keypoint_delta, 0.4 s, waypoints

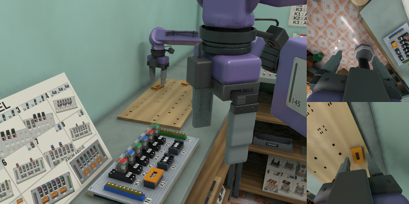R 24 500 1442, 0 100 0, -81 0 59, 51. L 92 219 398, 0 100 0, -28 0 96, 94. Camera 549, 0 39 92, 100 -1 0

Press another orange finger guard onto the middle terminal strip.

R499521499501500500501500499 L500500500500500500500500500
